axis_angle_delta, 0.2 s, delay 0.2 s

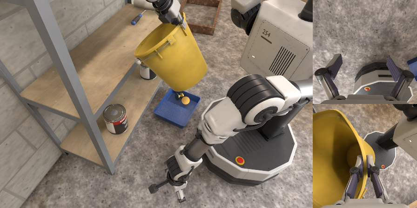R 393 -250 877, -65 -13 -75, -53 78 33, 7. L 604 189 435, 0 0 -100, 0 -100 0, 96. Camera 771 394 1261, -25 -60 -76, -92 39 0

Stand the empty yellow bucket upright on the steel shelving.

right position: 1.8 -0.6 4.2; rotation: -0.67 -0.37 0.65 10.6; gripper: 0.0
left position: 0.0 0.0 0.0; rotation: -0.20 -0.98 -0.07 0.1
